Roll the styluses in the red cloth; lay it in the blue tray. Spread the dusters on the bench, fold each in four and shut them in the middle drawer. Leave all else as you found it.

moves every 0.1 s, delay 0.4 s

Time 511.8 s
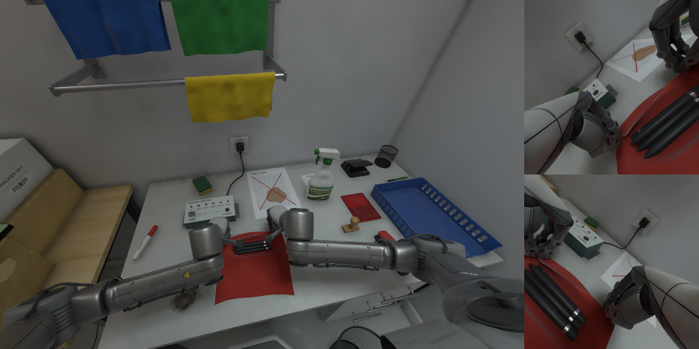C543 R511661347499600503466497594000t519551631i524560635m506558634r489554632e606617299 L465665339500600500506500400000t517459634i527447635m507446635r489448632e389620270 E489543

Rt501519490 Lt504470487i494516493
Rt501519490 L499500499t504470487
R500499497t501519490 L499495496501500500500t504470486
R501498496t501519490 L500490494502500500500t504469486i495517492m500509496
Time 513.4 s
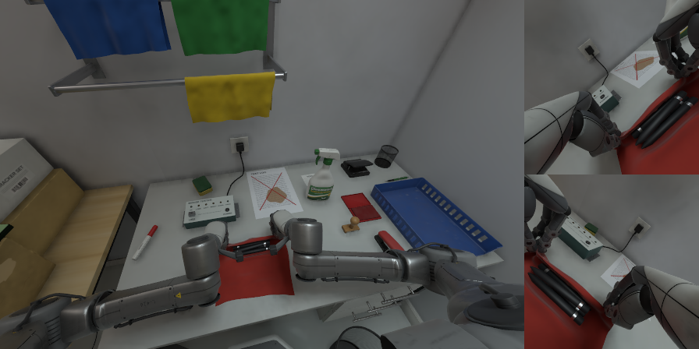C543 R513657339497600509467491594000t519551631i524560635m506558634r489554632e609618293 L466657330500600509506509401000t517458635i524446635m507448635r489448632e388621265 E489543

R504501485504500502500t501519490 L502501484504500500500t504469485
R503501487504500501500t501519490 L502500486504500500500t504469485
R501501491t501519490 L501500492t504469486
R500500496501500500500t501518491 Lt504469486
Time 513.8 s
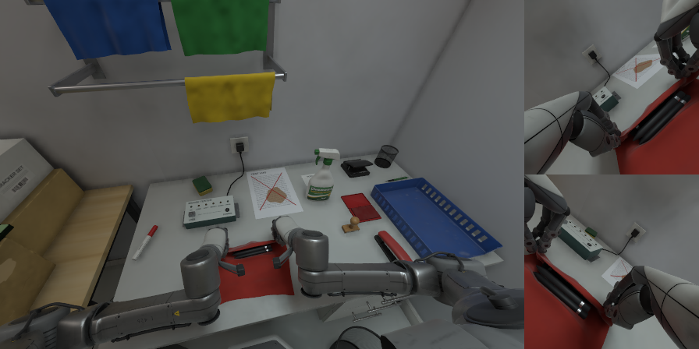C543 R515657334495599515467484593000t519551631i524560635m506558634r489554632e612619288 L468657325499599516506516401000t517458635i524446635m507448635r489448632e387623262 E489543

Rt501518491 Lt504469486
Rt501518491 Lt504468485
Rt501517491 Lt504468485
Rt501517491 Lt504468485
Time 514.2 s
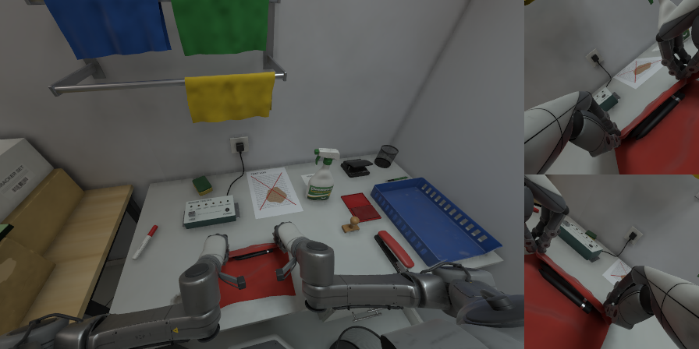C543 R515657330493598519467480592000t519552631i524560635m506558634r489554632e614621283 L468657321499598520506520402000t517458635i524446635m507448635r489448632e388626257 E489543

R500500498t501517491 L500500497t504469485
R501503494502500501500t501517491 L501503493502500501500t504469485
R502505489503500501500t501517491 L502506489504500501500t504468486
R503507486504500501500t501517491 L502507486504500500500t504468486
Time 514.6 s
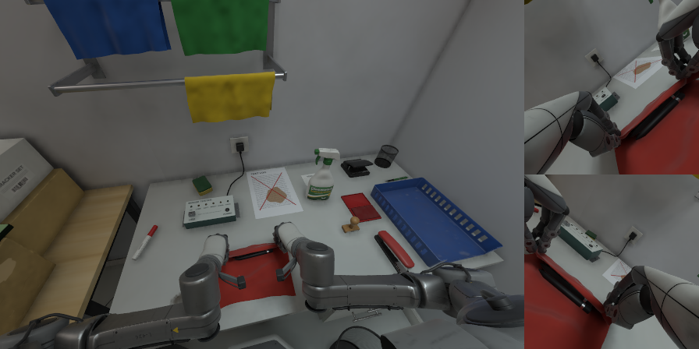C543 R515657330493598519467480592000t519552631i524560635m506558634r489554632e614621282 L468657321499598520506520402000t517458635i524446635m507448635r489448632e388626257 E489543

R503507487503500501500t501517491 L502507487503501500500t504468486
R502508490t501517491 L501507490t504468485i496519491m498509495
R502508493t501517491 L501508493501500500500t504468485e499501496
R501508494t501517491e502500496 L501508494t504468485
